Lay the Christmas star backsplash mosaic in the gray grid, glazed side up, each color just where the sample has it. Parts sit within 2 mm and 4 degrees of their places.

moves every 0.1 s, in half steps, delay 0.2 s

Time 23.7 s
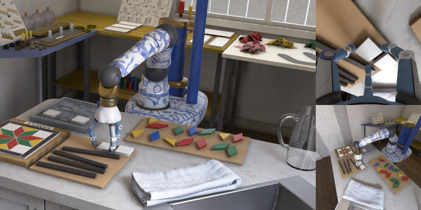C521 R462687628500600499600500492069t500457646i537521647m463521647e509600691

R500502500
hold
Rt500503500i497499500m503499500
Rt500505500i495498500m504498500
Rm504498500
Rt500505500i496497500m504497500
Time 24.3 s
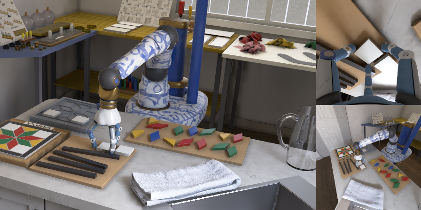C521 R462687628500600499600500492067t500458646i536521647m464521647e510601690

Rt500505500i499499500m504497500
Rt500501500i498499500m502499500
Rt500504499i493496498m506497498
Rt500506498i490495497m509495497
Rm508495498
Ri492496498
hold
Rm508496498
hold
R500496500
R500482500
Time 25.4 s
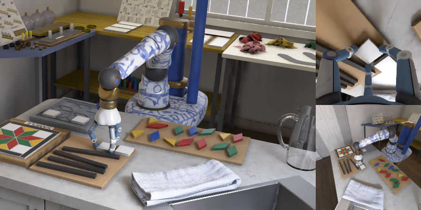C521 R462687628500600499600500492059t500463646i532519646m467519646e510601690

R498466504
R489452520500506500500
R477444541500516500500
R466456561500526500500
R463474570502532499500e501470531
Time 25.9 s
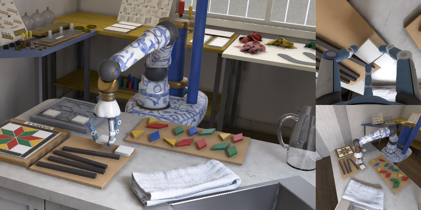C521 R459677634499600499599500483059t500463646i532519646m467519646e509595695

R460486572502536499500e501476528
R458492574500538500500e498476528
R458494576501538502500e497478527
R459496575503536500500e496480522
R458498574503536500500e493482519
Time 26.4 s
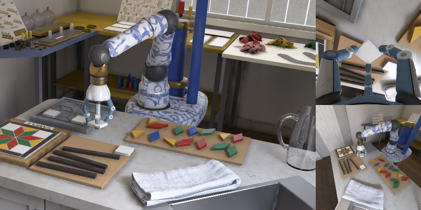C521 R448674655500600499587500451059t500463646i532519646m467519646e509588704

R457498575501538502500e492486518
R458498576500538500500e492488518
R459498575502536499500
R458498574503536500500
R459500575501538502500
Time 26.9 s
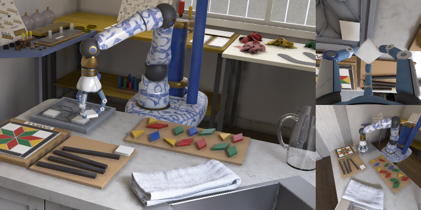C521 R437674676500600499564499423059t500463646i532519646m467519646e506583709

R461500574501538502500
R458498574503538500500e484500500
R458498574502536499500e480502496
R458500574500536500500
R458502574501536502500
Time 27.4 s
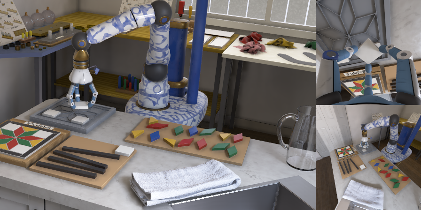C521 R426674697500600499533499406059t500463646i532519646m467519646e501582711

R459502575501538502500
R459504575501538502500e467508492
R459506575500536500500e461512489
R458514574502530499500i492497498
R460522572501524502500
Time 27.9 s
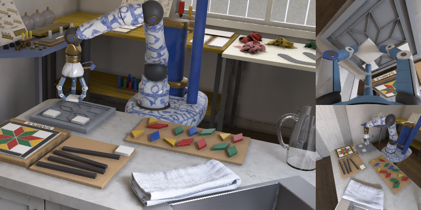C521 R416675716500600499501499400059t500463646i532519646m467519646e492583710

R473530548501514502500
R488532523
R497522505
hold
hold
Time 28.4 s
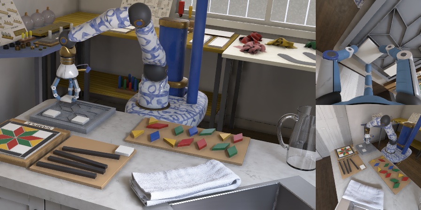C521 R410682727500600500490500401059t500463646i532519646m467519646e482586710

hold
R500508500
R500516500
R500520500
R500518500
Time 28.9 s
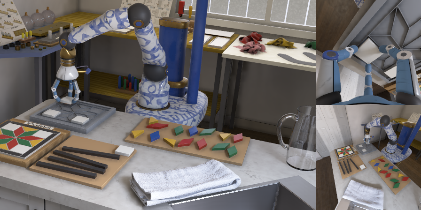C521 R410684727499600500490500401059t500463646i532519646m467519646e481586709

R500510500
Rt500504499i494497499m507497498
Rt500501500i498499500m502499500
R500500500t500499500i501500500m499500500
Rt500499500i501501500m499501500
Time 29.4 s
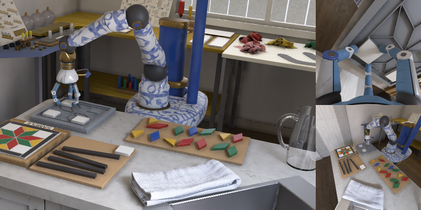C521 R410687727499600500490500401059t500463646i532519647m467519646e480587709

Rt500498500i501501500m498501500
Rt500498500i502502500m498501500
Rt500497500i503502500m496502500
Rt500497500m497502500
Rm498501500
hold
Rt500499500i501500500
hold
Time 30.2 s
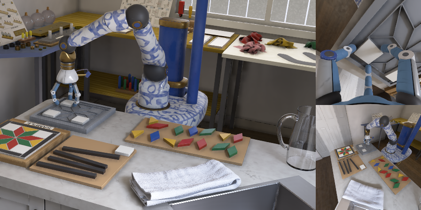C521 R410687727499600500490500401069t500458646i537522647m463521646e480587709

hold
R500484500e509498498
R503466497t500498500i502501500m499501500e518494503
R514454480e535486507
R528450459e552484505
R544462435500498500500e562488499
R554478419e566494493
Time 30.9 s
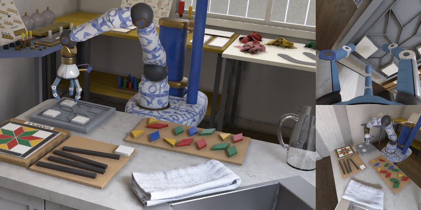C521 R414677720499600500490500401073t500456646i538522647m462522646e488585710

R559486412e566500490
R560492413500498500500e560506490
R561496412e556508488
R560500413499498498500e550510488
R560500413e545514488
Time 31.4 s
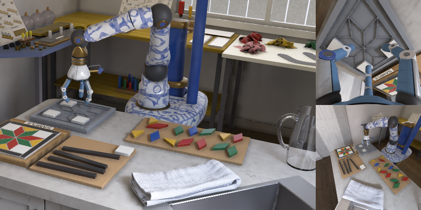C521 R428674698499600500491500400073t500456646i539522647m462522646e506585707

R560500413499498498500e543516489
R560500411e541518486
R559500412499498498500e535520485
R560500413e532522485
R561500412499498498500e529522485
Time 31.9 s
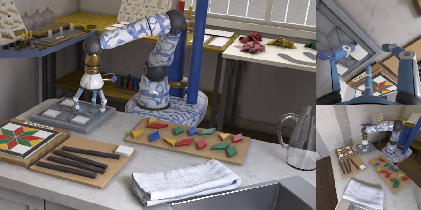C521 R446674671499600500493500400073t500456646i539522647m462522646e518590703

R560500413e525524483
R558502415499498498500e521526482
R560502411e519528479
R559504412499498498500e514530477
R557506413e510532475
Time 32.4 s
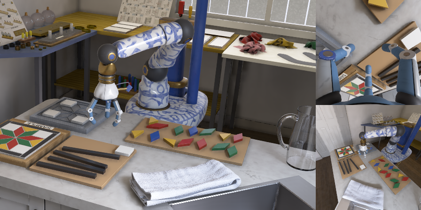C521 R463674647499600500494500400073t500456646i539522647m462522646e526597697

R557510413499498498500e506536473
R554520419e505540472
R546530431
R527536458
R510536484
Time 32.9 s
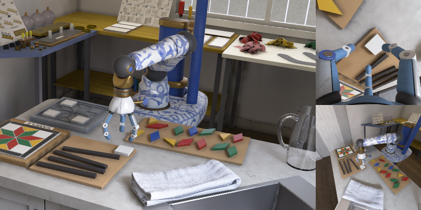C521 R476678626500600501495501400073t500456646i539522647m462522646e527608689

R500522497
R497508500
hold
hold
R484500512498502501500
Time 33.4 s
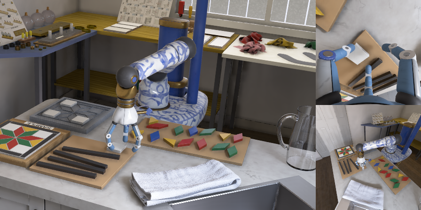C521 R478683624500600500496500400073t500456646i539522647m462522646e527611688

R469502522498506501500
R463502524500506500500
R467502523500506500500e492498497
R481502514
R494500505
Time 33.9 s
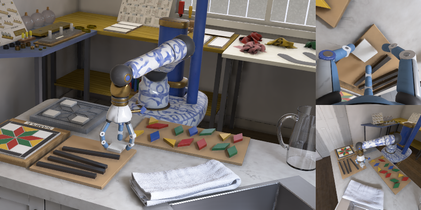C521 R470684629500600499491499400073t500456646i539522647m462522646e526609688

hold
hold
R500506500
R499512498502500499500
R499514498
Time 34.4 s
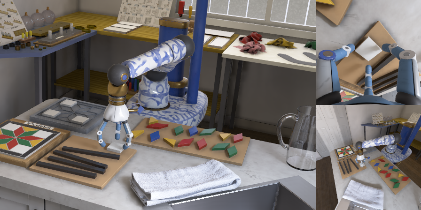C521 R470685630500600499491499400073t500456646i539522647m462522646e526609688

R500514500
hold
R500502500
Rt500503500i498498500m502499500
Rt500505500i496497500m504497500
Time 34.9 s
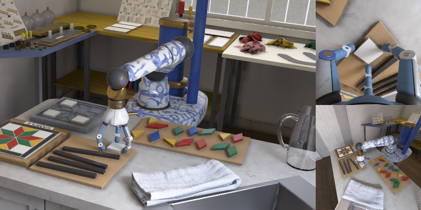C521 R469687630500600500491500400073t500456646i539522647m462522646e525610687

hold
Rt500505500i496498500m504497500
Rt500505500i495498500m504498500
Ri495498500m504498500
Rt500501500i499500500m501500500
Rt500503499i495497499m505497499
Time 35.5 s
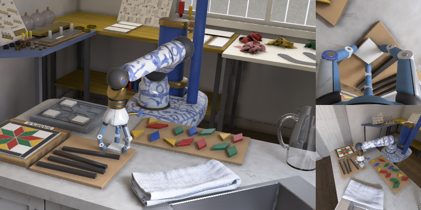C521 R469687630500600500491500400061t500463647i533520647m467519647e525610687

Rt500506499i492495498m509495498
hold
Rt500506499i491495498m509495498
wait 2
R500484500
R498466504
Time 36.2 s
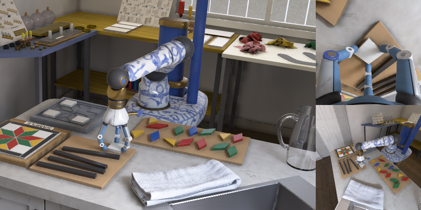C521 R469687630500600500491500400059t500463647i533519647m468519647e525610687

R493452522
R484446546e505466527
R475454572e510460536
R468470591e509454540
R463484601e504454541
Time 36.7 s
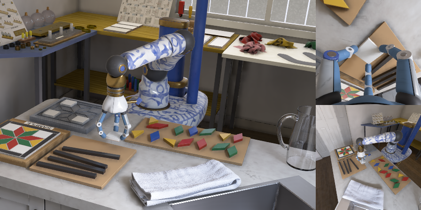C521 R466676639500600499491499400059t500463647i533519647m467518647e526602693

R463492604e501458541
R463496604e497464540
R463496604503502500500e493466538
R463498604e490468535
R461498605e488468535
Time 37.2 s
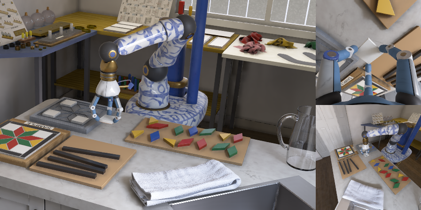C521 R457674667501600499490499400059t500463647i533519647m467518647e526590705

R463500604e484470533
R463502604501502502500e481474530
R463504604e477476528
R463506604e473478526
R463514598e467482520
